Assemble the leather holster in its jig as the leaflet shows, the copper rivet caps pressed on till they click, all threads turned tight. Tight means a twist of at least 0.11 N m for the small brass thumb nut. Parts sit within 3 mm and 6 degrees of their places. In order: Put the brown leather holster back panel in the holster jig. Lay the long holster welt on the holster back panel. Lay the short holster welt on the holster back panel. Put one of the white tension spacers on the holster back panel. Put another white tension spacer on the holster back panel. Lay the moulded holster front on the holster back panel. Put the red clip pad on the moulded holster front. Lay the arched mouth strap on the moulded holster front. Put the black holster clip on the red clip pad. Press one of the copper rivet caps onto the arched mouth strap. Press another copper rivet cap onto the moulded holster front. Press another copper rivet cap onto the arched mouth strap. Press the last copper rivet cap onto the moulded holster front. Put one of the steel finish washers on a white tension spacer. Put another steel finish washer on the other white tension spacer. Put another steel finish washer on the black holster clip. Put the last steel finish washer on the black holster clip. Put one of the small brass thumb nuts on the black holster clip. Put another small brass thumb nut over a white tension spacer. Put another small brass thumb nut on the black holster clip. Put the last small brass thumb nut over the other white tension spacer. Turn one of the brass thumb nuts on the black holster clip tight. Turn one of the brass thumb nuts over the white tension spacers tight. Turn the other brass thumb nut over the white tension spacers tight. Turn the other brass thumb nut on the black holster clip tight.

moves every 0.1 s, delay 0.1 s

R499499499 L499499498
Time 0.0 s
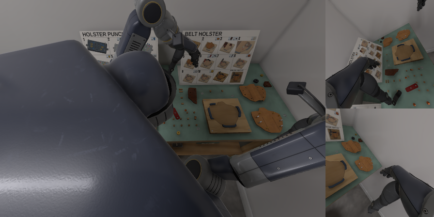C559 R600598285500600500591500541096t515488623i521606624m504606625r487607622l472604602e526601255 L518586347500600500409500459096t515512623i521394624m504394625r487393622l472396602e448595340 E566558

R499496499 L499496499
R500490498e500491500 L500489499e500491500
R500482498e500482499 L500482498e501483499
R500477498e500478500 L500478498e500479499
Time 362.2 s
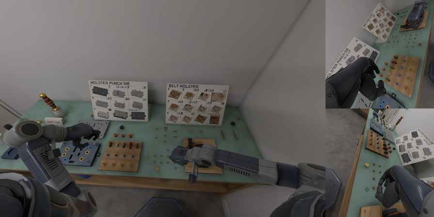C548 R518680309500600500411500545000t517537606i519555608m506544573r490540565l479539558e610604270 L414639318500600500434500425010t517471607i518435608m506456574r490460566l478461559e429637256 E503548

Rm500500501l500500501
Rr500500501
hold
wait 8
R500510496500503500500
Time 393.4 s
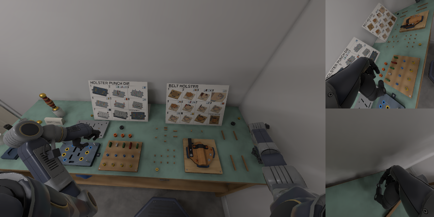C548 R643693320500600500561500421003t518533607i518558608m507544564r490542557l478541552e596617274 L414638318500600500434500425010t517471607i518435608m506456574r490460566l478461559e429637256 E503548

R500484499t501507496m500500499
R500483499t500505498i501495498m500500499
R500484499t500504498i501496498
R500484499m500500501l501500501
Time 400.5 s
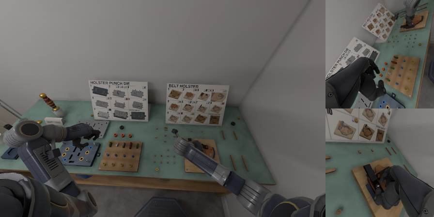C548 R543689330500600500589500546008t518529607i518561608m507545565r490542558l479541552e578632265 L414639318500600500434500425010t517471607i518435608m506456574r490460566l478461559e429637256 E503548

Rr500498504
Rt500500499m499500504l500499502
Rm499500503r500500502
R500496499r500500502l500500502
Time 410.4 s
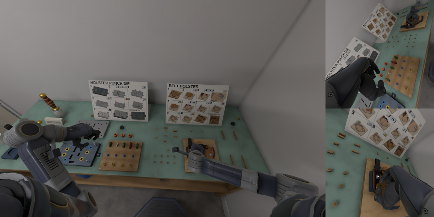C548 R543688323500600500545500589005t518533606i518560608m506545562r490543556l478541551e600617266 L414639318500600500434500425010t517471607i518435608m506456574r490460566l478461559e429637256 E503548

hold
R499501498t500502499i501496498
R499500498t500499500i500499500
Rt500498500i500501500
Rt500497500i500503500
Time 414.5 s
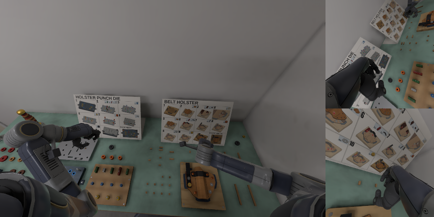C548 R556679327507600497543500590015t517526607i517569608m506543574r490540566l479539559e606611265 L414639318500600500434500425010t517471607i518435608m506456574r490460566l478461559e429637256 E503548

R550499513497498493500e518476497
R550500513497497493500e515478497
R550500513497497493500e513479498
R550500514497497493500e510480500
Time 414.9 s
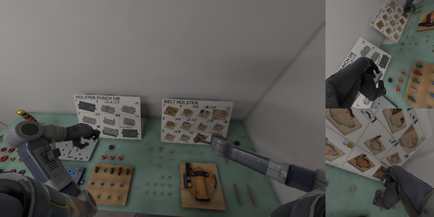C548 R578680333518598492539500592016t517525607i517569608m506543574r490540566l479539559e614601265 L414639318500600500434500425010t517471607i518435608m506456574r490460566l478461559e429637256 E503548

R549499514497497493500e508481502
R549499514498497492500e507483502
R549500514498497492500e504487505
R548500515498497493500e503487507
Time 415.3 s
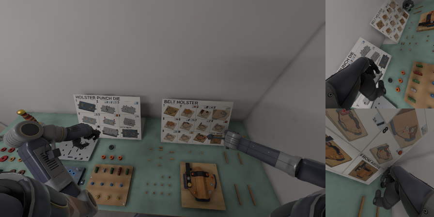C548 R601680340530595489534500594016t517525607i517569608m506543574r490540566l479539559e618592265 L414639318500600500434500425010t517471607i518435608m506456574r490460566l478461559e429637256 E503548

R548500517498497494500e501488509
R548500519499497495500e499492511
R547499520499497495500e498493511
R545499521500497497500e496496514
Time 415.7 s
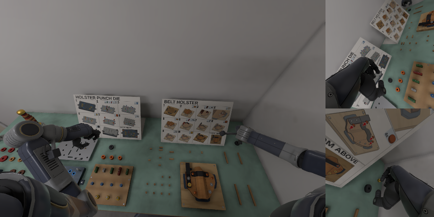C548 R623680348538592487530500595016t517525607i517569608m506543574r490540566l479539559e619587268 L414639318500600500434500425010t517471607i518435608m506456574r490460566l478461559e429637256 E503548

R543499522500497499500e494496516
R535499518e494499514
R525499513501498500500e495501511
R513499507
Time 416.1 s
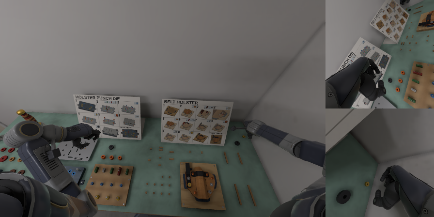C548 R640680357540591488527501596016t517525607i517569608m506543574r490540566l479539559e617585274 L414638318500600500434500425010t517471607i518435608m506456574r490460566l478461559e429637256 E503548

hold
hold
R500499498
hold
Rl500499501
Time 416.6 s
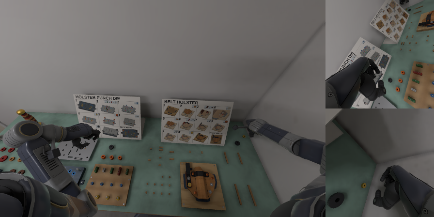C548 R643680358541591489526500597016t517525607i517569608m506543574r490540566l479539559e616585276 L414638318500600500434500425010t517471607i518435608m506456574r490460566l478461559e429637256 E503548

hold
hold
R499510498
R499521497
R498528497
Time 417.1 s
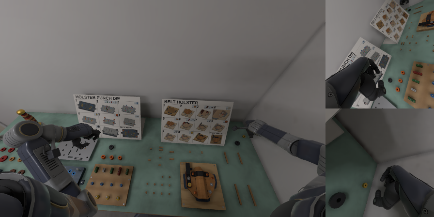C548 R643683358541591489526500597016t517525607i517569608m506543574r490540566l479538560e616586276 L414638318500600500434500425010t517471607i518435608m506456574r490460566l478461559e429637256 E503548

R498528498l500501500
R499523499e487516509
R499516499
R499510499
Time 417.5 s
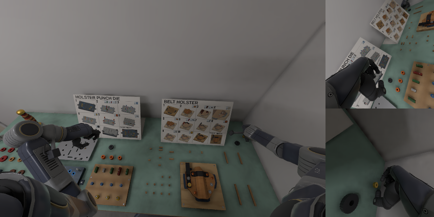C548 R642694358540591489526500597016t517525607i517569608m506543574r490540566l479539560e610595279 L414638318500600500434500425010t517471607i518435608m506456574r490460566l478461559e428637256 E503548

R499507499
hold
R500500499
hold
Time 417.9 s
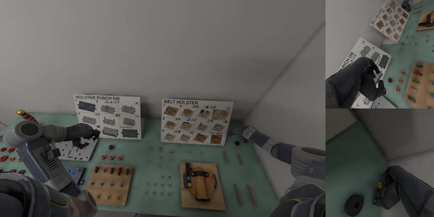C548 R642697358540591489526500597016t517525607i517569608m506543574r490540566l479539560e608598280 L414638318500600500434500425010t517471607i518435608m506456574r490460566l478461559e429637256 E503548

Rt501505500i501495500
hold
Ri501495500
Ri500495500
Rt500501500i500495500
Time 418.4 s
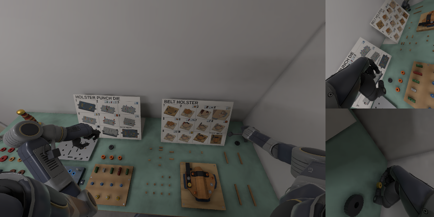C548 R642697358541591489526500597009t518530607i518564608m506543574r490540566l479539560e608598280 L414638318500600500434500425010t517471607i518435608m506456574r490460566l478461559e429637256 E503548

Rt500502500i500495500
Rt500500499i500499500
Rt500501499i500498499m500500499r500501499l500500499
Rt500504498i501496498m500500497r500500497l500500497
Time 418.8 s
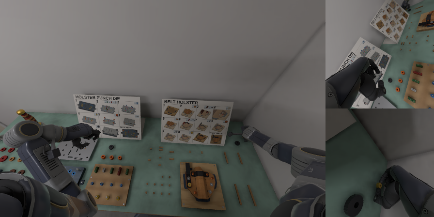C548 R642697358541591489526500597007t518530607i518561608m506543574r490540566l479539560e608598280 L414638318500600500434500425010t517471607i518435608m506456574r490460566l478461559e429637256 E503548

Rt500505498i501495497l501500497
Rm500500497r500500497
Ri501495499m500500497r500500497l501501498
Rt500502499i500497499m500500497r500500497l500500498
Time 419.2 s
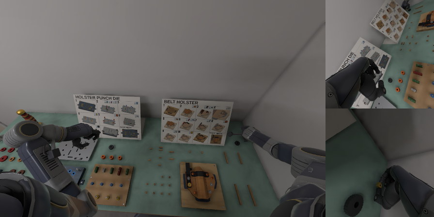C548 R642697358540591489526500597005t518532606i518560607m506543571r490540563l479539557e608598280 L414638318500600500434500425010t517471607i518435608m506456574r490460566l478461559e428637256 E503548

Rm500500497l500500498
R499498499r500501498l500500498
R499494499t500501500m500501498l500501499
R500490499
